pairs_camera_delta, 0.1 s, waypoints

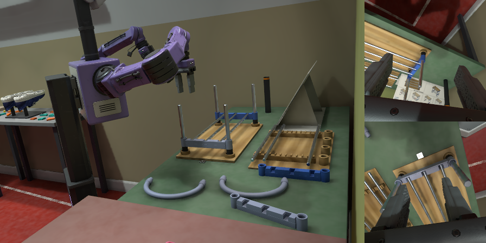R 16 -131 1313, 15 96 26, -77 -5 64, 50. L -155 -307 1791, 49 85 17, 17 -29 94, 94. Base. Camera 543, -12 -95 -27

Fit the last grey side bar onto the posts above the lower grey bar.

R: position x=+16 y=+16 z=-31 rotation rx=+0.2 ry=+7.8 rz=+2.1 | L: position x=+1 y=+0 z=-1 rotation rx=+0.1 ry=+0.4 rz=+0.2 | base forward=+0 left=+0 turn_left=+0.0
